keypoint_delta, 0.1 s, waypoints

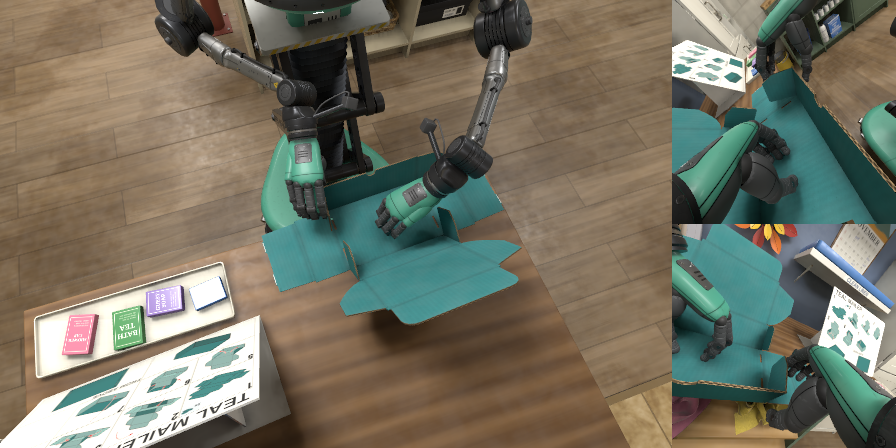R -24 748 348, 19 92 -35, -3 -35 -94, 58, tips 15 11 125, 21 84 125, 4 83 125, -13 84 122, -27 86 110. L 138 781 328, 1 100 0, 91 -1 41, 30, tips 15 -24 124, 21 -69 125, 4 -70 125, -12 -70 122, -28 -72 109. Base. Camera 1598, 1 93 37, 100 -1 0

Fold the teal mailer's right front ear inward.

R501501499500499495500502504t500501500i500501500m500499500r500500500l500500500 L500509501507500505499502502t500500500i501493502m499500500l500500500 B500500500
